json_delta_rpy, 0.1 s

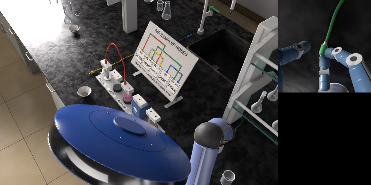R 486 143 882, 5 21 -98, -29 -93 -22, 19, tips 0 -36 147, 8 4 147, -7 4 147. Base. Camera -266 -64 2152, 48 44 -76, 67 -74 0

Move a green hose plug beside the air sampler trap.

{"arm": {"position": {"x": -2.9, "y": -0.5, "z": -2.1}, "rotation": {"roll": -1.5, "pitch": 1.2, "yaw": 2.5}, "grip": 0.13}}
